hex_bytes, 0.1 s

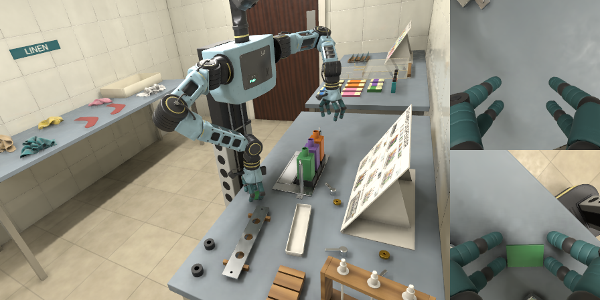R -4 683 899, -9 100 -1, -20 -1 98, 50, tips 19 -33 116, 19 33 117, -19 33 116, -19 -33 116. L 425 565 1286, 0 100 0, -43 0 90, 61, tips 19 39 131, 19 -39 131, -19 -38 131, -19 38 131. Base. Camera 686, -8 46 89, 99 17 0

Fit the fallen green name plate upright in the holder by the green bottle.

8038047858008008008C2800800800800800800800800800800800800800800800800800800735800800800800800800800800800800800800800800800
